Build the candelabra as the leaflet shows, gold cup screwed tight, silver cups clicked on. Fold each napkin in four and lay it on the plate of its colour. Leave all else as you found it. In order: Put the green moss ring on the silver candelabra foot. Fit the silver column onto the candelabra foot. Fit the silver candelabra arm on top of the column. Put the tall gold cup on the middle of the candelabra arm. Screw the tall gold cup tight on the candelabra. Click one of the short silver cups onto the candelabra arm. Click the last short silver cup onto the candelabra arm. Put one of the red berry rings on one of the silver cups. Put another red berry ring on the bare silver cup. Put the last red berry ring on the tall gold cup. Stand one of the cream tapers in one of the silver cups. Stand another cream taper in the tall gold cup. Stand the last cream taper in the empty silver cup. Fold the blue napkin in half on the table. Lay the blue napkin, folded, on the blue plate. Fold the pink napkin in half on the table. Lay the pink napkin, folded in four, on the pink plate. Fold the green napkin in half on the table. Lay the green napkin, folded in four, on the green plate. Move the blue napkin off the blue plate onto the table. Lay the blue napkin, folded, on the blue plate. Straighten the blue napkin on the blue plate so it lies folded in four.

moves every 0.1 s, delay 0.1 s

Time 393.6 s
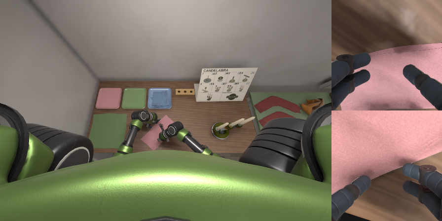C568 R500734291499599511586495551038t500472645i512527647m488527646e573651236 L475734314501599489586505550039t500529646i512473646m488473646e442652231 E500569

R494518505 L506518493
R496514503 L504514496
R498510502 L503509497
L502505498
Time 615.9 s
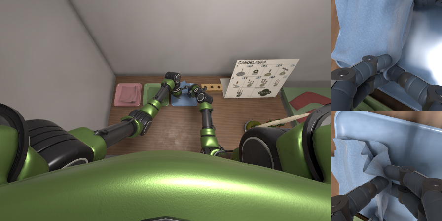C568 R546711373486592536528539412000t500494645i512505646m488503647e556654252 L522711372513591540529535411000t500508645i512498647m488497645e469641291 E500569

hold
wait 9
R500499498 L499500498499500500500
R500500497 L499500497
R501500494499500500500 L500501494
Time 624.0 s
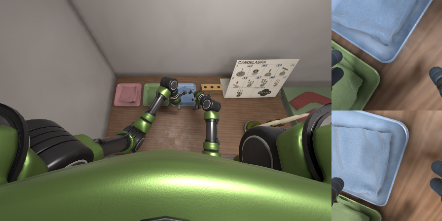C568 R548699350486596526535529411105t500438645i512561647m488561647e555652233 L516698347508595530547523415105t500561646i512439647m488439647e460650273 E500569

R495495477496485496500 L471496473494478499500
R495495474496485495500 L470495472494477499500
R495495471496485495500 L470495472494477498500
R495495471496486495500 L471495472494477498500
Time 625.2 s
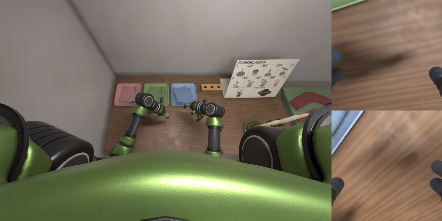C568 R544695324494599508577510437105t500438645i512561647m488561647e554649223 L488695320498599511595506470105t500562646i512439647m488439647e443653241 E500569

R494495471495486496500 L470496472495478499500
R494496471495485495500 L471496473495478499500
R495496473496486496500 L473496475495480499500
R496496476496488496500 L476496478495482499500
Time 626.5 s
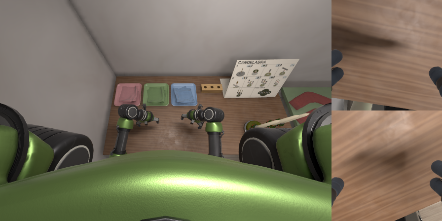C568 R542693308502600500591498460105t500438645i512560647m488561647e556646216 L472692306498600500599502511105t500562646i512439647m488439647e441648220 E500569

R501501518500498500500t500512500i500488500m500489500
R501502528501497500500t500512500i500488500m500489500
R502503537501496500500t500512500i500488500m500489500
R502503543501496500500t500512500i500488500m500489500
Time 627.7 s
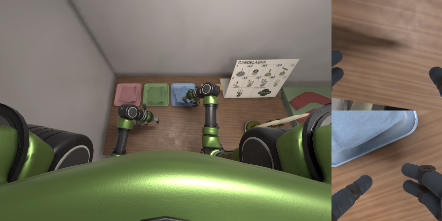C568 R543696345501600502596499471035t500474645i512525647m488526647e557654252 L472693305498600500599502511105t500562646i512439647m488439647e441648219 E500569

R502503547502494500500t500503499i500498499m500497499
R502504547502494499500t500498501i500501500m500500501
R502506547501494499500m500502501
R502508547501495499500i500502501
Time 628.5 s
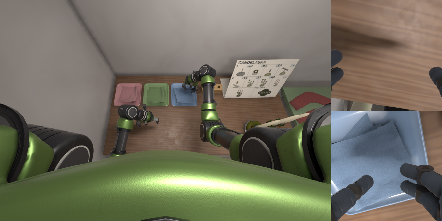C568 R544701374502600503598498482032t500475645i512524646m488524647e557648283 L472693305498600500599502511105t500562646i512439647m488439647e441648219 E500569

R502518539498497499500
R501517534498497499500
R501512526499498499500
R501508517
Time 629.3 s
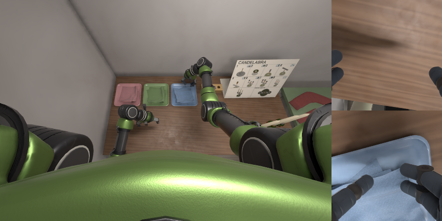C568 R544709393504600500599496486032t500475645i512524647m488524647e558637305 L472693305498600500599502511105t500562646i512439647m488439647e441648219 E500569

hold
R500500499
R500502499
R500505499500500499500
R500508499
R500510500
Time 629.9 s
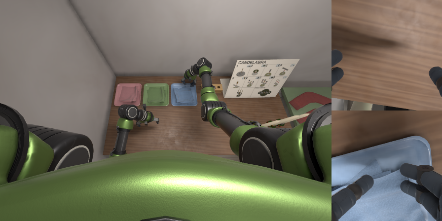C568 R545711393505600499599495486032t500475645i512524647m488524647e558637305 L472693305498600500599502511105t500562646i512439647m488439647e441648219 E500569

R500512500500501499500
R500513500
R500513499500501499500
R500512500
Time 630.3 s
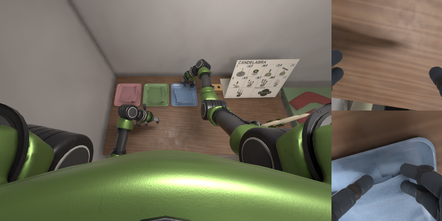C568 R545715393506600499599494485032t500475645i512524647m488524647e558636307 L472693305498600500599502511105t500562646i512439647m488439647e441648219 E500569

R500511499
R500508499
R500506499
hold
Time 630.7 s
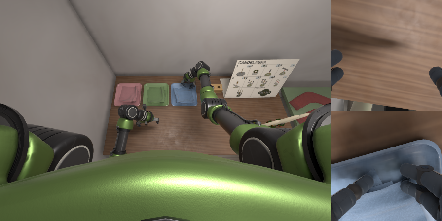C568 R545718393506600499599494485032t500475645i512524647m488524647e557635308 L472693305498600500599502511105t500562646i512439647m488439647e441648219 E500569

hold
hold
hold
Rt500507500i500492500m500491500
R502501498t500511500i500488500m500488500
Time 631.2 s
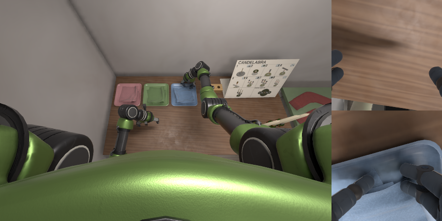C568 R545719393506600499599494485031t500476645i512524647m488524647e558635309 L472693305498600500599502511105t500562646i512439647m488439647e441648219 E500569

R504501498i500488500
R505501498t500511496i500491497m500491497
R505501498t500522489i500482492m500481492
R505500498t500527484i500478489m500477489
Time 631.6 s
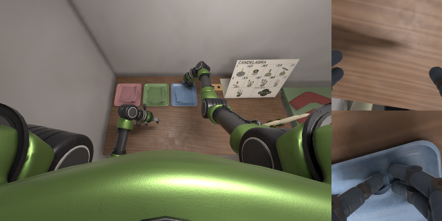C568 R546719393506600499599494485005t500489643i512511645m488511645e558635309 L472693305498600500599502511105t500562646i512439647m488439647e441648219 E500569

R505499498t500519489i500483492m500483492
R504499498t500510495i500490496m500489495
R504499498t500487508i500508505m500509505
R503499499
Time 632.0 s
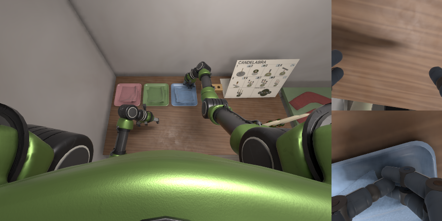C568 R547719392506600499599494485000t500501638i512503642m488502642e558635308 L472693305498600500599502511105t500562646i512439647m488439647e441648219 E500569

R502499499
Rm500506502
Rt500497501
R500500499i500501500m500504501
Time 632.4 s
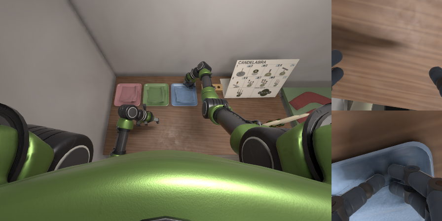C568 R548719393506600499599494485004t500489645i512510647m488510646e559635308 L472693305498600500599502511105t500562646i512439647m488439647e441648219 E500569

hold
R500499499t500498501m500503501
R500497499t500498501
R500495499t500498501
R499493499m500501500
R499493499t500501500m500499500
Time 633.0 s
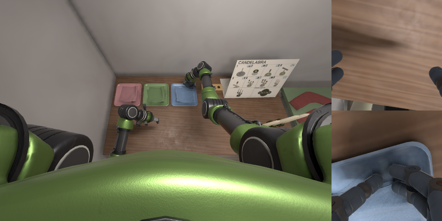C568 R548718393506600499599494485008t500487646i512511647m488513647e559635308 L472693305498600500599502511105t500562646i512439647m488439647e441648219 E500569

Rm500498499
R500497499
hold
hold
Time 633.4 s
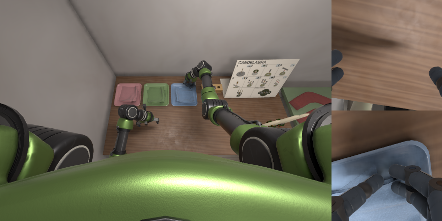C568 R548717393506600499599494485006t500488646i512511647m488512646e559636307 L472693305498600500599502511105t500562646i512439647m488439647e441648219 E500569

Rt500498500i500502500m500502500
Rt500489500i500511500m500510500
R500498498500501501500t500487500i500513500m500512500
R500497498500502502500
R500497498501503502500
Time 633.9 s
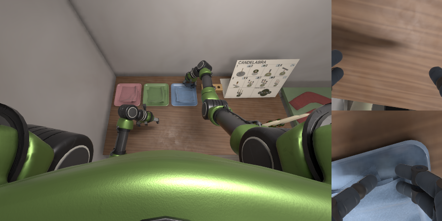C568 R548717392506600499599494485025t500478646i512520647m488520646e559636307 L472693305498600500599502511105t500562646i512439647m488439647e441648219 E500569

R500497498501503502500i500502500
hold
R500498498
hold
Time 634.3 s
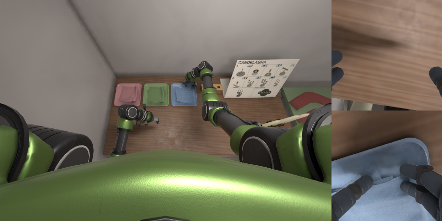C568 R548716392503600500598497482032t500475646i512524647m488523646e559637306 L472693305498600500599502511105t500562646i512439647m488439647e441648219 E500569

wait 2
R499500499500501500500
R499500498501503500500
R499502498502505499500
R499503497503508498500
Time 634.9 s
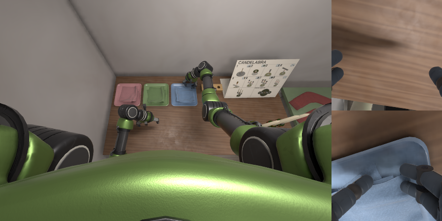C568 R547716392503600500598497481032t500475646i512524647m488524646e559637305 L472693305498600500599502511105t500562646i512439647m488439647e441648219 E500569

R499503497504509498500
R499503497504509498500
R499505497503507499500
R500507498502504499500
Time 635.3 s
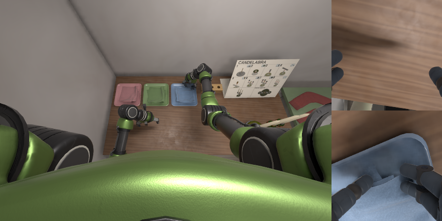C568 R547717391505600502596496473032t500475646i512524647m488524646e558640301 L472693305498600500599502511105t500562646i512439647m488439647e441648219 E500569

R500506499
R500504499
hold
hold
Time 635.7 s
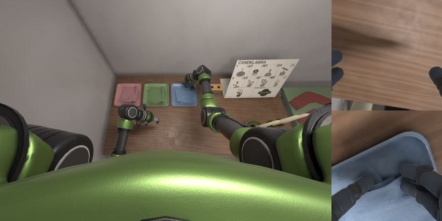C568 R547719391506600505595496468031t500475645i512524647m488524646e558641300 L472693305498600500599502511105t500562646i512439647m488439647e441648219 E500569

hold
R502502498500501499500t500504500i500496500m500496500
R503502498500503499500i500490500m500490500
R505502498499504498500t500505500i500495500m500494500
R505502498499505498500t500504500i500495500m500495500
R506502497499505498500t500504500i500496500m500496500
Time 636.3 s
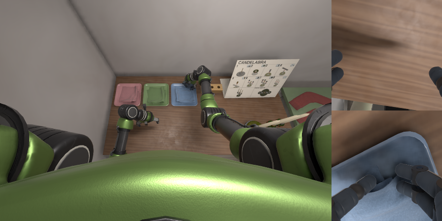C568 R548719391507600505594495466021t500479645i512518647m488517646e558641299 L472693305498600500599502511105t500562646i512439647m488439647e441648219 E500569

R505502497499506498500t500504500
R505502497499505498500t500504501
R505502497499505498500t500510496i500491496m500492497
Rt500520490i500483492m500484493
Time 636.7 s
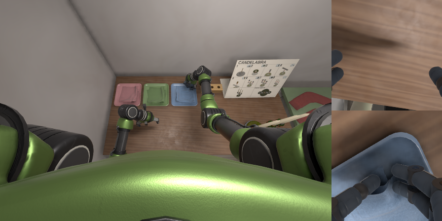C568 R549719391509600503592493460013t500484645i512514647m488513646e558642298 L472693305498600500599502511105t500562646i512439647m488439647e441648219 E500569

Rt500521489i500482492m500482492
Rt500510496i500491497m500491497
Rt500502500i500499501m500495499
R500499499t500499501i500502502m500498500
Rt500498502i500503502m500499501
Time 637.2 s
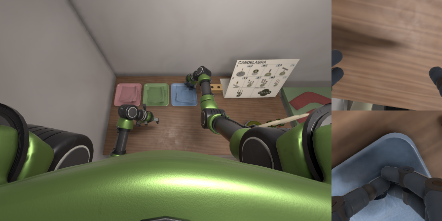C568 R550719390510599502590492458000t500495641i512503643m488506644e558642298 L472693305498600500599502511105t500562646i512439647m488439647e441648219 E500569

Rt500496503i500503502m500500501
Rt500496503i500503502m500501501
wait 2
Rt500498501m500502501
hold
Rt500497501i500501500
R500499499i500502501
R500495499
R500493499t500497501m500502501
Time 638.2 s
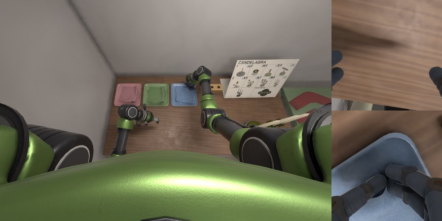C568 R550719391510599502590492458000t500490644i512508646m488507645e558642298 L472693305498600500599502511105t500562646i512439647m488439647e441648219 E500569

Rt500498501
R500496499
hold
Rt500498501i500504501m500504501
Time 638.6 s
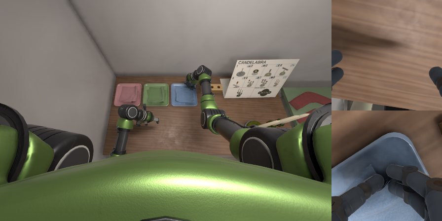C568 R550717390510599502590492458004t500488645i512508646m488508646e558642297 L472693305498600500599502511105t500562646i512439647m488439647e441648219 E500569

Rt500497500i500505500m500505500
Rt500498500
R500498499t500491500i500511500m500511500
R500497499t500485500i500516500m500516500
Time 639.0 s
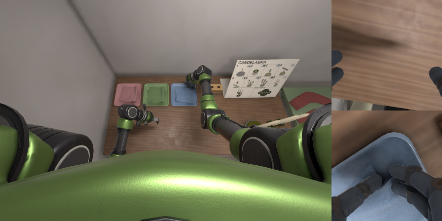C568 R550717390510599502590492458010t500485645i512513646m488513646e558642297 L472693305498600500599502511105t500562646i512439647m488439647e441648219 E500569

R500494499
R501491500t500492500
R501487500
R501485501
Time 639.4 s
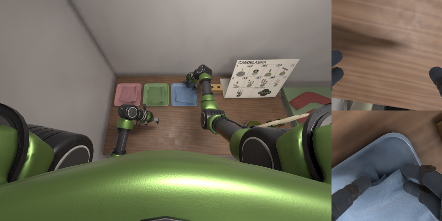C568 R550716390510599502590492458038t500472645i512527647m488527646e558642297 L472693305498600500599502511105t500562646i512439647m488439647e441648219 E500569

R501484501
R502484501
R502484501
R502485500
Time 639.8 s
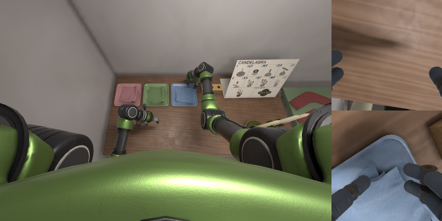C568 R551711391510599502590492458039t500472645i512528647m488528646e558642297 L472693305498600500599502511105t500562646i512439647m488439647e441648219 E500569

R501488500
R500492500
R500495500
hold
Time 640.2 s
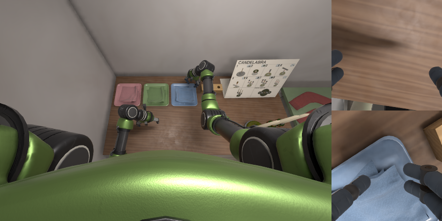C568 R551707391510599502590492458039t500472645i512528647m488528646e558642296 L472693305498600500599502511105t500562646i512439647m488439647e441648219 E500569

hold
hold
R500496497t500493500i500507500m500507500
R499491494t500484500i500515500m500515500
R498483488t500477500i500523500m500522500
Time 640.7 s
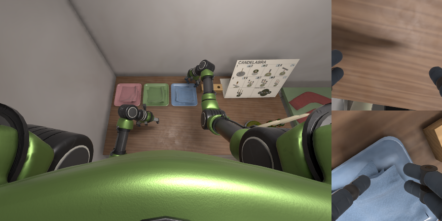C568 R551707391510599502590492458041t500471645i512529647m488529646e558642296 L472693305498600500599502511105t500562646i512439647m488439647e441648219 E500569

R496477481t500473500i500527500m500527500
R495475471t500480500
R495476462
R495483455499500501500m500505500
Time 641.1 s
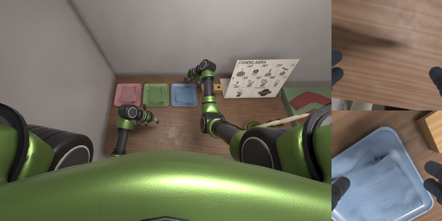C568 R550700386510599503590492458096t500443646i512556647m488556647e558645291 L472693305498600500599502511105t500562646i512439647m488439647e441648219 E500569

R494489451499500502500i500502500
R494493450
R494495449499500502500
R494495448499499502500
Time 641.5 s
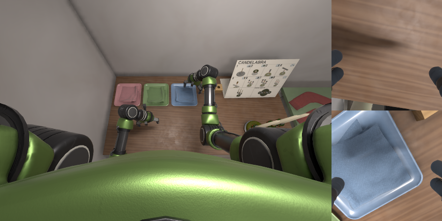C568 R549696372509600503590493458105t500439646i512561647m488561647e557650277 L472693305498600500599502511105t500562646i512439647m488439647e441648219 E500569

R494495448499499502500
R494495448
R494496448498500502500
R494496449
